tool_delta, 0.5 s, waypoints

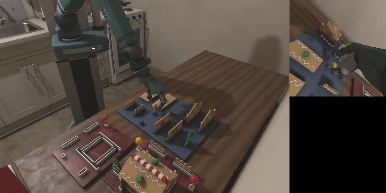R 47 513 624, 0 100 0, 73 1 -68, 35, tips 15 22 124, 24 72 125, 6 72 125. Base. Camera 1456, 0 61 79, 100 0 0

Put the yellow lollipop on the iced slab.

R499500511500500500491t500505500i500495500m500495500
